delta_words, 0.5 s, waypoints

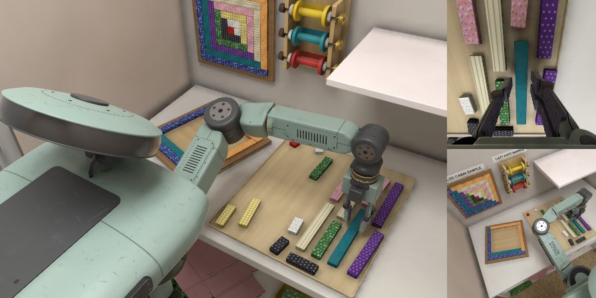R 288 886 784, 0 100 0, 81 0 -58, 34. Base. Camera 939, -4 63 78, 100 6 0

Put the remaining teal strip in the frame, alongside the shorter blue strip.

R down 21 tipaway 0 B500500500
